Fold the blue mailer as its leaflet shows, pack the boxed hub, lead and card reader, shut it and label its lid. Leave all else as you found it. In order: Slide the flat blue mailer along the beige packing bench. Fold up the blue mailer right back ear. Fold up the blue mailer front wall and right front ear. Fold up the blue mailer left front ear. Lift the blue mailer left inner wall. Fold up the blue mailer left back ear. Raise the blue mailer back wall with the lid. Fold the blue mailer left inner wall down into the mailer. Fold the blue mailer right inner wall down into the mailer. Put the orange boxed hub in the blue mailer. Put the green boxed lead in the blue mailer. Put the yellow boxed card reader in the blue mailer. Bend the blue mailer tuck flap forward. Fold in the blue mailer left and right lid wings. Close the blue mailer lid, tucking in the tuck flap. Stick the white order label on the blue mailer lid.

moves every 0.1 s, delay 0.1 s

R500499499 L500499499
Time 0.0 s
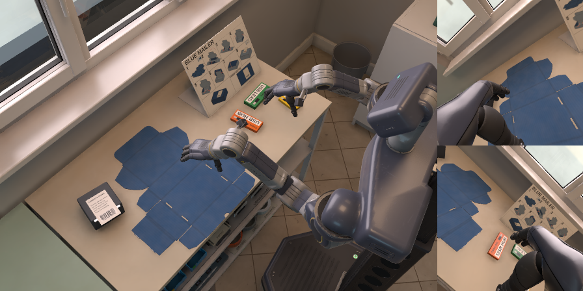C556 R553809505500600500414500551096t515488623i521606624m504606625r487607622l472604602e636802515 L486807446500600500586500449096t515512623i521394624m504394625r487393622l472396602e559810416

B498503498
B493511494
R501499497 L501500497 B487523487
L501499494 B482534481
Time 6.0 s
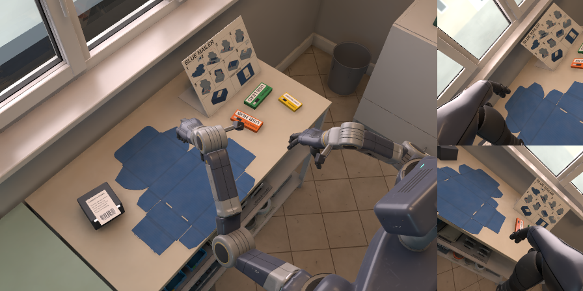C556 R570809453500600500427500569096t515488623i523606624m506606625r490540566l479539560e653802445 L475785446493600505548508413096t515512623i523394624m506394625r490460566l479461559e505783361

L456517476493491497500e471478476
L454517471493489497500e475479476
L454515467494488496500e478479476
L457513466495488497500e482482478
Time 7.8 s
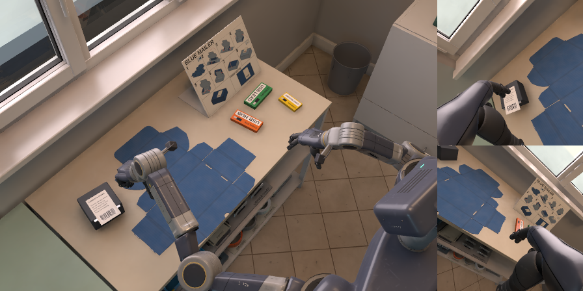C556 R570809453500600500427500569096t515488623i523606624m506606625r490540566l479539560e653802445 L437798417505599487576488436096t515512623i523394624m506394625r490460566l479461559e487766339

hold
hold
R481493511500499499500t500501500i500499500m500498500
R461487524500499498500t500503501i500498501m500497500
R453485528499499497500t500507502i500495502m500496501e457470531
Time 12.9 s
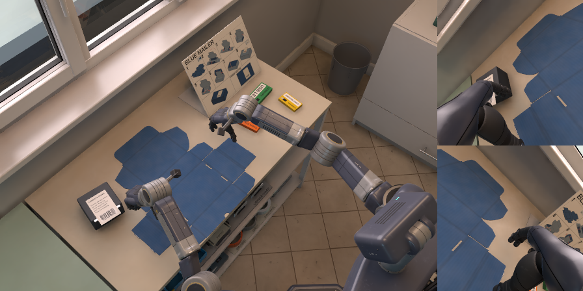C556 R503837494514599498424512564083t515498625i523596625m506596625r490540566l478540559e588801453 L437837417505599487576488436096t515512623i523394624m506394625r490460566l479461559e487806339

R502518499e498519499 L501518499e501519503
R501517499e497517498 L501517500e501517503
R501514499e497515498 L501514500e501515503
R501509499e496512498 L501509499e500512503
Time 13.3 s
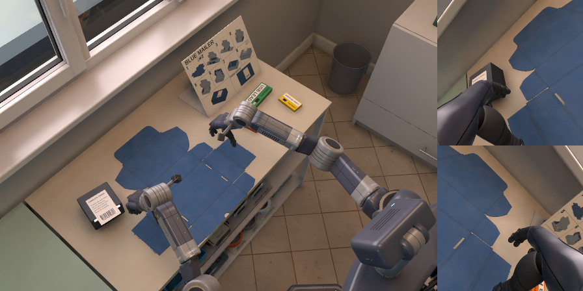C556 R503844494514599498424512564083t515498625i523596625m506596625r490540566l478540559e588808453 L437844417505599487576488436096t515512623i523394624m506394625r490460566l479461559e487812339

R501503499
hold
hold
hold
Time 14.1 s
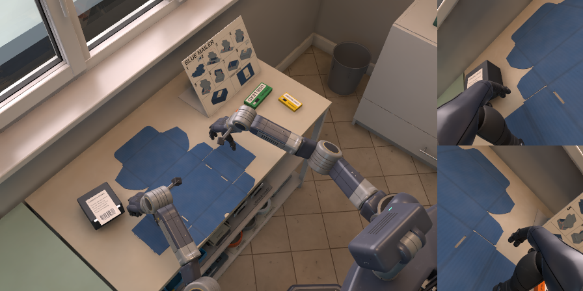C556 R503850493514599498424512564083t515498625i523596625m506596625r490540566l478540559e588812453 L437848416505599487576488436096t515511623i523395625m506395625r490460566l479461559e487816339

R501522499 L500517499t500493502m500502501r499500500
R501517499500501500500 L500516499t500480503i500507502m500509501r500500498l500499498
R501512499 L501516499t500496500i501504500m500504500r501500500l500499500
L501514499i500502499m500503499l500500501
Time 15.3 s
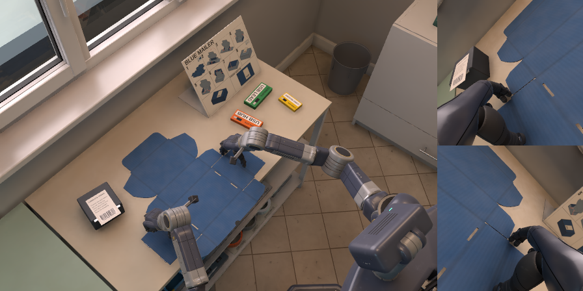C556 R514859480512599499425510565085t515498625i523598625m506596625r490540566l478540559e602826457 L451859406503599488576490436077t515496625i523402625m506407625r490460565l479461559e487830325

R525503477i502495501 L527503478
R521503481 L523503482i502504501
R516503485 L518503486i502505501
R509503490498499498500i501495501 L510503492m499500501
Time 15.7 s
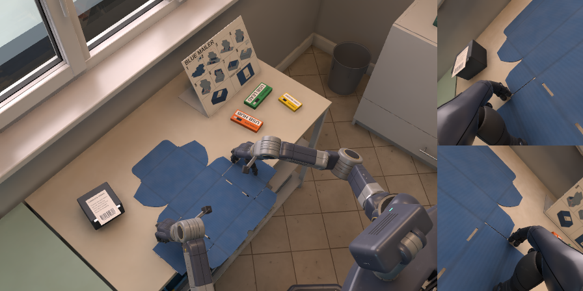C556 R524859472512599499425510565084t515498625i524598625m506596625r490540566l478540559e611832458 L461859398503599488576490436085t515503624i523402625m507404625r490460566l479461560e489836316

L505503497
Ri501494501 Li502506501
R501503498 Lm500501500
R501501498 L502502500
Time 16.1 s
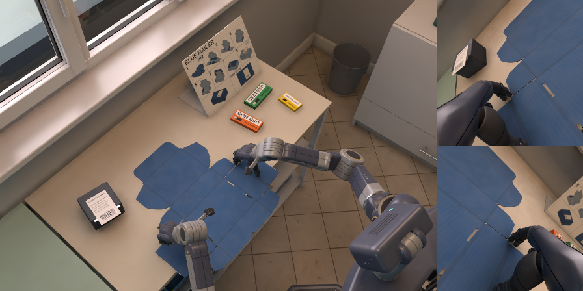C556 R525859471512599498425510565084t515498625i523597625m506596625r490540566l478540559e613832458 L462859397503599488576490436084t515503624i523404625m506403625r490460566l479461560e489837314

R499493503 L498493500
R497484507499499499500t500502500i501498500m500498500 L497484502t500499500i502505501m500502500
R497479507500495503500t500507501i500499500m500496500r500500499 L508479507500505500500i500501500
R499482504501491508500t500509501i499498500m500495500r500500498l501500498 L524482513502509500500t500498500i499499499m500501500e497491508
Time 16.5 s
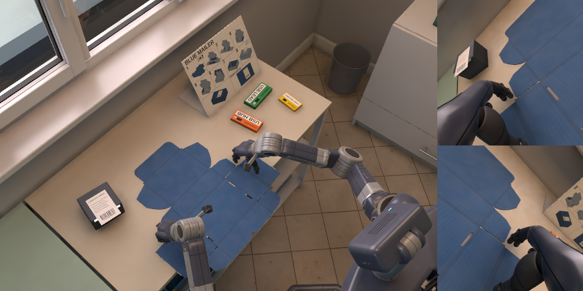C556 R524854473512599498423510563078t515500625i524593626m506594625r490540566l478540559e612830459 L462854398504599487574488434080t515502624i525409626m506405625r490460566l479461560e488834317

R498487504501489511500t500501500i499500500m500498500r499500500l501499500 L534491517503513500500i499498499m500501500
R495492505501487513500t500510500i499494500m500494500r500500499l500500499 L537499518504517500500t500498500i499499500
R493495505501486513500t500497499i500500499m501500500r500500501l500500502e515512498 L537504518504519500500m500502500
R492496506501487513500t500503500i500498500m500496500l500500501e514512497 L537504518504518500500t499498500i500501500m500501500
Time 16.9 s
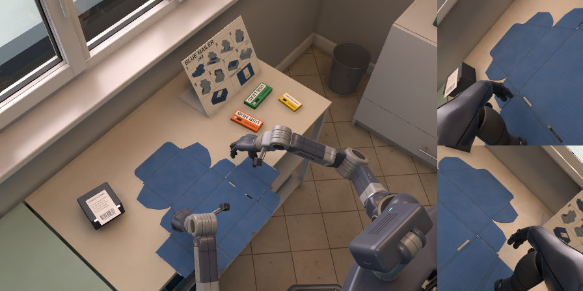C556 R522850475496600500413497549066t515508625i523589626m506589625r490540565l479539558e616833459 L475852405502600491559492420079t516500624i524407625m506406625r490460566l479461560e488834319

R492497506501487513500t501514499i500492500m500492499r500501498l500500498e511514495 L538503518505518500500t500494501i500504500m500502500r500500499l500500499
R492498506502487514500t500500499i500499500m500499500r500500501l501500500e509515494 L538503518505518500500t500498500i500502500m500503500r499500500l500500499
R493497506502487514500t500500499i500498500m500499500r500500501 L536506517504516500500t500493500i500502500m500504500r500500499
R492498506501487513500t499492500i500502500m500503501l500500502 L532509516503513500500t500501500m500501500r500500501l500500501
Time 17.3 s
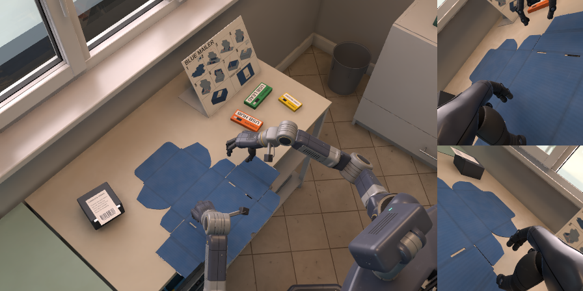C556 R517849478477597499407478530059t515512625i523586626m506585625r490540565l479539558e622838457 L491854414499600498535498406072t515496625i524410625m506409625r490460566l479461559e490838322

R492498506501487513500m500501500 L522514510502508499500i500501500m500501500
R492498506502486513500t500499500i500499500m500499500 L510516504i500499500
R492498506502486513500m500499500 L503513501t500501500i500499500
R491499506501487513500t500502500i500498500m500498500 L501508499501500501500e501503496
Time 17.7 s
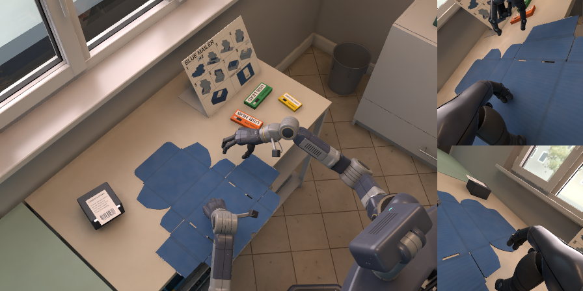C556 R513848481459591494409460511063t515507625i523586626m506586625r490540566l478539560e622843455 L499860418500600500526500403072t515497625i524410625m506411625r490460567l478461560e493842324

R491501506501487513500t500504500m500497500 L502507498503500504500m500499501
R491503507502486513500t501514499i500494500m500493499r500500498l501500498 L502507497506500508500
R492505505502486514500t500503500i500499500m500498500r499500500l501500500 L503507496508500510500t500499500m501498501
R495508504502487513500t501513498i500492499m500492499r500500498l500500498 L502507496509500510500
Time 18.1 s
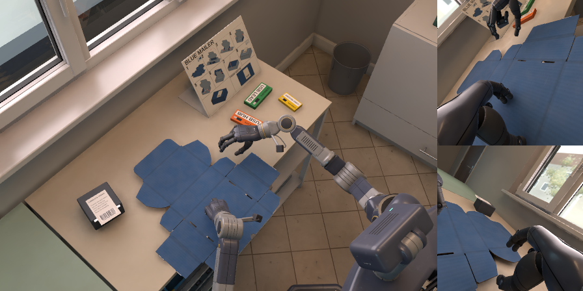C556 R508848483444581485419442492050t515516624i523582626m506581625r490540565l479539559e617845452 L499859418491599507525509404072t515497624i524410625m506411625r490460567l478461560e494844321

R498512503502487513500t499496500i500500499m500501500r500500501l500500501 L502507497508500509500
R498513500502487512500 L501507498506500507500m501497501
R490509491501491508500m500503501 Lt500499500
R482503483t500497500
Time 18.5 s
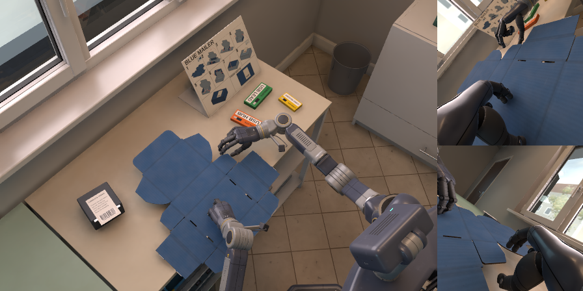C556 R506852484433570475434429477051t515514624i523581625m506581625r490540566l479539559e609845451 L500859418479596517524522405072t515497624i524410625m506411625r490460567l478461560e497850316

R486494481 L499508500498500498500t500498500
R494485481501500498500i500500501 L498508500496500495500
R496479481502500497500e507501502 L498508501495500493500m501497501
R492478478501500497500e504498503 L498508501494500493500
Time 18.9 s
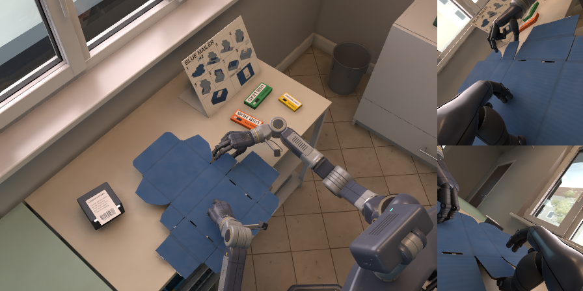C556 R501848475434571475434429475054t514512624i523582625m506581626r490540566l479539560e607846449 L500859418483598514525518405072t515497624i524410625m506410625r490460567l478461560e496849317

R484482477501500497500 L498508501493500492500m501497501
R478489477501500497500 L498508501492500491500t501498501m501497501
R476496476501500498500 L498508501492500491500
R476504477501500498500t502503501 L498508501493500492500e496493506
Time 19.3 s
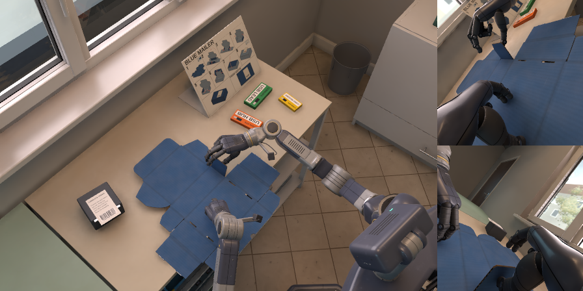C556 R493842464438574476431433473055t514511624i523581626m506581626r490540566l479539560e604845449 L499859418496600503526504404072t515497624i524410625m506410625r490460567l478461560e494844323

R478513480501500497500 L499508500495500494500m501496501
R480519483 L500508499497500496500
R484522487501501498500t502503500 Lt501499500
R491518492 Lt500501500
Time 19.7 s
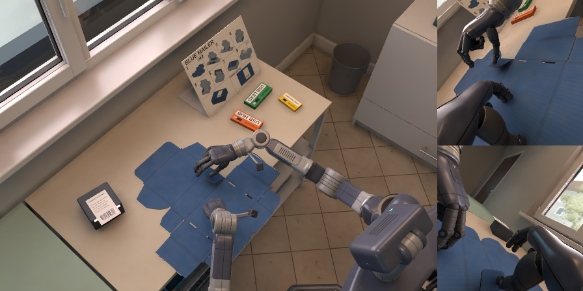C556 R485848457440577477428436473053t515513625i523581626m506581626r490540566l479539560e600845447 L499860418501600500526500404071t515495625i524410625m507410624r490460567l478461560e493842324

R503493501t501501499e503496504
R514468508t500500499e509489512 Lm500495502
R522459511499499502500e512489513 L501508499
R527465508498498503500t499499500i500499500 L501507499t500501499
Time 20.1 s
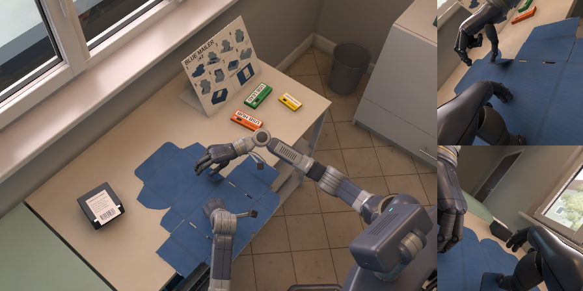C556 R487843458440577478428436473051t516515624i523581626m506581626r490540566l479539560e601844448 L499860418501600500526500404071t515496625i524410625m506411625r490460567l478461560e493842324

R536480504498497504500 L501500498498500500500
R545496498497496505500i501500500m500499500 L500493499499502501500t500504499i500498500m500492502
R546504487496496506500i500499500 L497492503500508501500t500503500m500492501
R543506476496495507500i500500499e531532482 L495495507500514501500t500504500i500497500m500497499
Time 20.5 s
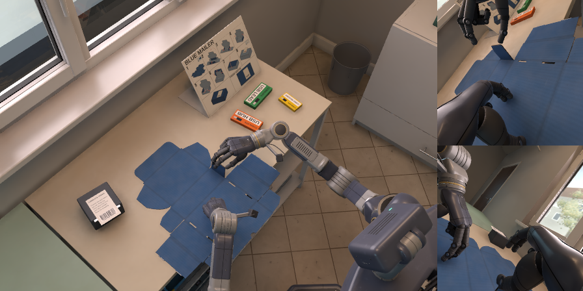C556 R506836458436571471435429473052t516514624i524581626m506580626r490540566l479539560e614852447 L499858419500600500521500402078t515499624i524408625m506403627r490460567l478461560e492841324

R540508468497495507500t500505500i500498500m500498500l500500499e529531477 L494498508500518500500i500497500m500501499
R537509466497495506500t499500500i500499500m500499500l501500500 L494499508500519500500t500504500i500496500m500500499
R536509465496494506500t500506500i500496500m500497499r500500499l500500499 L493499508500518500500
R536509465496494506500t499500500i500499500m500499500r500500501l500500501 L493500509500518500500t500503501i500497500m500498500
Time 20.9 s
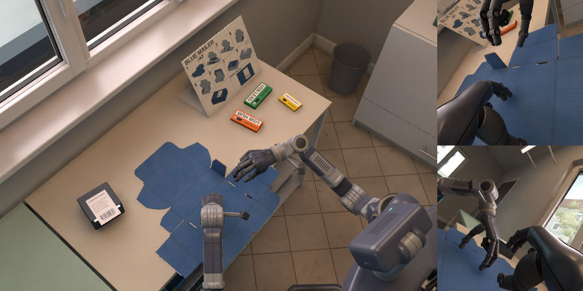C556 R523839444431563463444422472047t515516624i524578625m506578625r490540566l479539559e626865435 L496857423500600500494500400085t515503624i524404625m506403625r490460567l478461560e491838327

R536509465496495507500t500499500i500499500r500500501 L494500509500518500500t500503501i500497500m500498500
R536509464496495507500t500498500 L494500508499518500500t500503500i500497500m500497500
R536510464497494506500m500499500e514519455 L493500508499518500500t500503500i500496500m500496500
R534514467497494506500t500501500r500500499l500500499 L493500508500518500500t500503499i500496500m500496500
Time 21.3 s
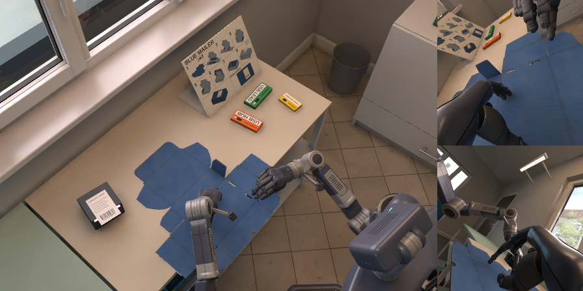C556 R538843429428554456454416473047t515516624i524578625m506578626r490540567l478539560e633875416 L492857427500600498467498406093t515507624i524399625m506399625r490460567l478461560e491834333

R529524472497495506500i500499500 L495503507501515500500
R521535479497496505500 L496506505500512500500
R508540491t500505499i500497499m500497499 L498511503500507500500
R496539503t500501500i500499500m500499500 L500514501e501503500
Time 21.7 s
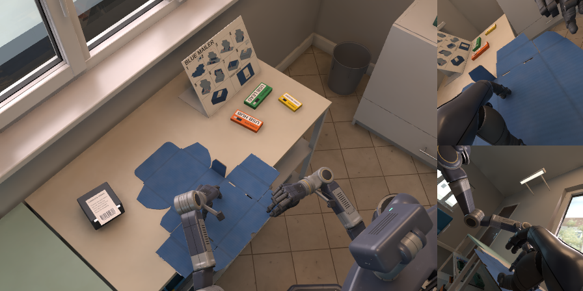C556 R547854420427546450462411474045t515517624i524577625m506577625r490540566l478539559e634879399 L491859429500600499450499413096t515509624i524397625m506397625r490460567l478461560e491832338

R487524510 L501515499
R483509514 L500515499m500497501
R488502510
hold
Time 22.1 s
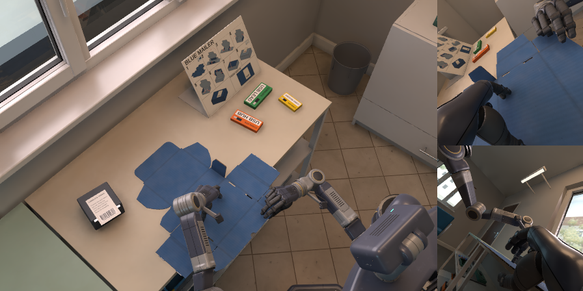C556 R542862424427547450462412473043t515518624i524576625m506576625r490540566l478539559e633879402 L491860430500600502450502414096t515510623i524397625m507399624r490460567l478461560e491833337

L500514498m499496502
R500500501 Lm499495502
R500498501
R500485499501500499500 Lm499494502
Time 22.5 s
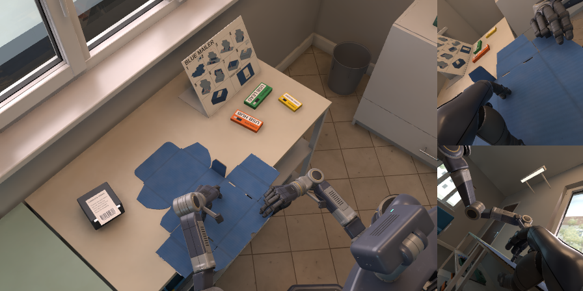C556 R541862424427547450461412474043t515518624i524576625m506576625r490540566l478539559e633879403 L491860430500600503450502414096t515510623i524397625m507399624r490460567l478461560e491833337

R498471498502500497500 Lt500499500
R491467498503500496500 Lm498493502
R483468499503499495500e499491532 Lt500499500m498493502
R476471502503500495500t500505500e496487540 Lt500498500m498492502
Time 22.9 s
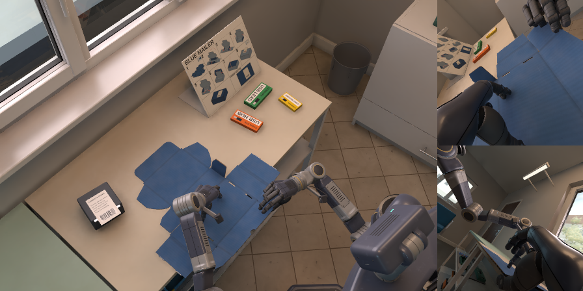C556 R539851424430552451457414470048t515513624i524576625m506576625r490540566l478539559e633878408 L491860430500600503450502414096t515510623i524397625m507399625r490460567l478461560e491833337

R471476505503500495500t499508500 Lt500497500m498491501
R469483511504500495500t498509500 Lt502496501
R469490517504500495500t498510500 Lt502495501m498491500
R472498520503501495500 Lm499492500
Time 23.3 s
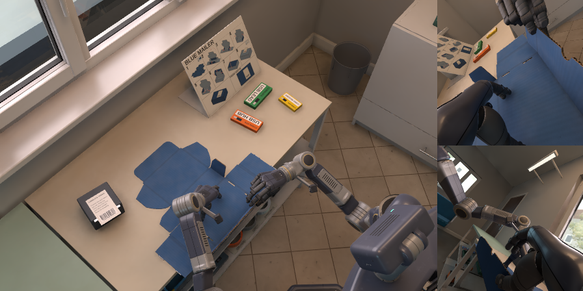C556 R526842428435561454450421465046t518515625i524576625m506576625r490540566l478539559e627869430 L490860430500600503450503414096t514509623i524397625m506397626r490460567l478461560e491833337

R476504519503501496500t496509499 Lt502497501m499492500
R481508515503500497500t494507499 Lt503497501
R486509511502500498500t492505499
R492507507t491503499 L503516499495500501500m501493501
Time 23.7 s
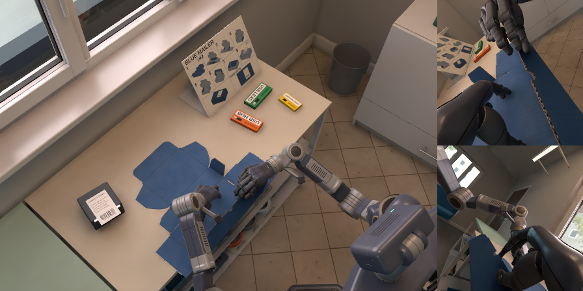C556 R519844434439566456446425462039t519522624i524576625m506576625r490540566l478539559e623864436 L490860430500600503450503414096t513508623i524397625m505393625r490460567l478461560e491833337

R500503501t492501499 Lm501499501
R516498489499501504500t493499500 Lt504497501m501500501
R530495479497501506500t494497500e523521473 Lm501501501
R533498481497504503500t497495500 Lm501502501
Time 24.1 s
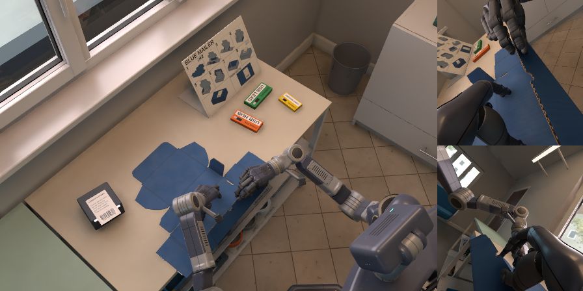C556 R522844432436564456448423464036t512525624i524576625m506576625r490540566l478539559e623865434 L490860430500600502450502413096t514508623i524397625m506392625r490460567l478461560e491833337

R528502489500507499500t499494500 Lm501503502
R523505498503509495500t500495500 Lt504497501m502504502
R519505503504511492500t502497501 Lm502505502
R518505505504512490500t504499501 Lt505497501
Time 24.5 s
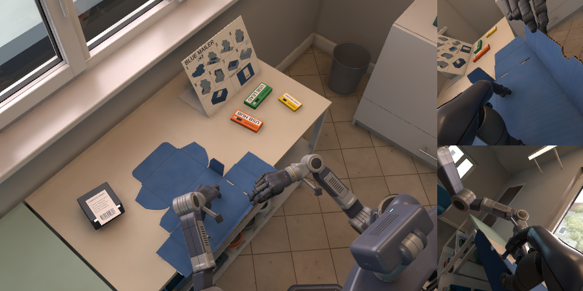C556 R533844428434566465441425469043t511518624i524576625m506576625r490540566l478539559e632873423 L490860430500600503450502413096t514509623i524397625m506392625r490460567l478461560e491833337

R516505505504512491500 Lm502506502
R510503503503507494500 Lm502507502
R504501501501502498500
R500500500 Lm502508502
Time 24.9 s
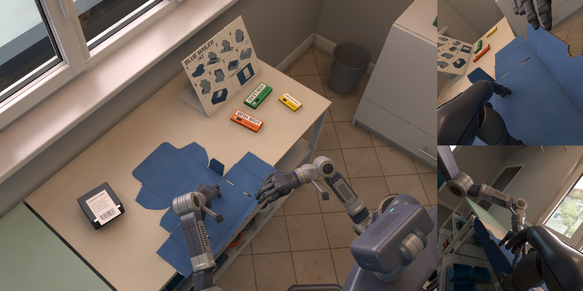C556 R539846431437574477430433475043t514518625i524576625m506576625r490540566l478539559e636875417 L490860430500600503450502413096t515509623i524397625m506393625r490460567l478461560e491833337

Lm502509503
hold
Lm502510503
hold
R499500501 Lm502511502
Lm501512502
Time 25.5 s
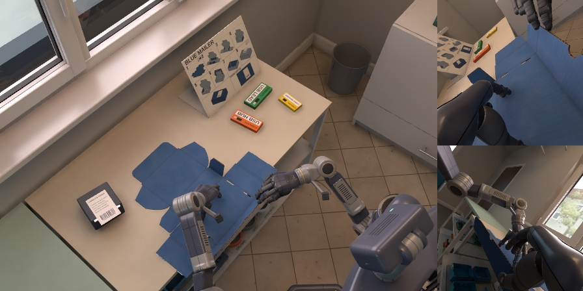C556 R539846431437574477430433475043t514518625i524576625m506576625r490540566l478539559e636875417 L490860430500600503450503413096t515510623i524397625m506393625r490460567l478461560e491833337

hold
Lm502513503
hold
R501504509 Lm502514503
R503510527500499500500
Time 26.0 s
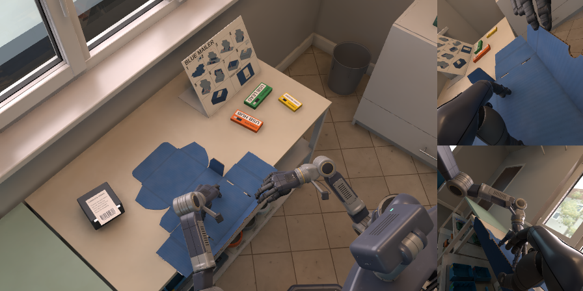C556 R539846431437574477430433475043t514518625i524576625m506576625r490540566l478539559e636875418 L490860431500600503450503413096t515510623i524397625m506394625r490460567l478461560e491833337

R502512538500496499500 Lm502515502
R496510538500494499500
R485502528501492498500e493478540 Lm502516502
R474491516502488497500
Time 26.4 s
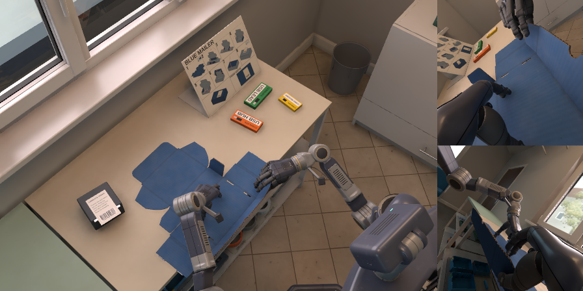C556 R537850447441575472432434468044t515517625i524576625m506576625r490540566l478539559e634868431 L490860431500600503450503413096t515511623i524397625m506395625r490460567l478461560e491833337

R467486503502485497500 Lt504495501
R464487491502485497500t499501499 Lm502516502
R468492482503486497500t499502499
R474498473503486497500t499503499 Lm502517503
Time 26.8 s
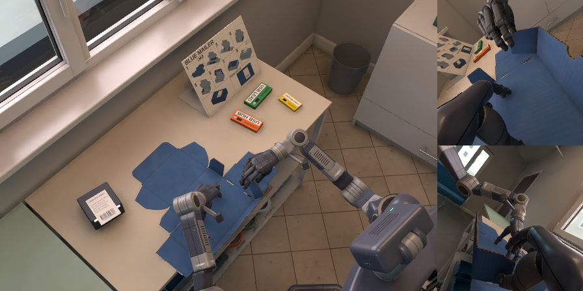C556 R524846446451579463437438453045t516516625i524576625m506576625r490540566l478539559e624857444 L490860431500600503450503413096t516510623i524397625m506395625r490460567l478461560e491833337

R482503468502486497500
R490507465502486497500t499503500e484493502
R497509469503488498500 Lm502518502
R502509477502490499500t500502500 Lt502497500
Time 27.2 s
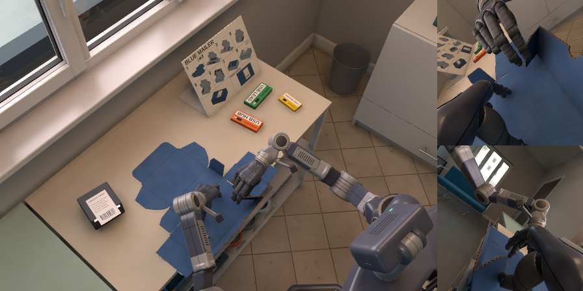C556 R518848432463582457446443438043t514518624i524576625m506576625r490540566l478539559e614852447 L490860431500600503450503413096t516509623i524397625m506395625r490460567l478461560e491833337

R504507485501494499500 Lm502519502
Rt501501500
R498497509 L501512495m502520502
R494488528t502500500 L501506495t502496501
